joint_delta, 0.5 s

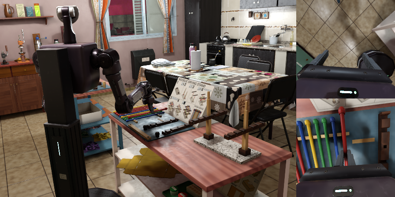R joints 8 8 -1 92 -1 -89 43, 529 -293 65, 18 -15 -97, -66 -75 -1, 11. L joints -2 -3 39 104 -5 -92 -35, 386 463 65, 13 9 -99, 0 -100 -9, 110. Torso joints 742. Base. Camera -1305 -993 725, 89 35 -27, 35 -93 -5

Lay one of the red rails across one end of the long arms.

R487519612616516444474490
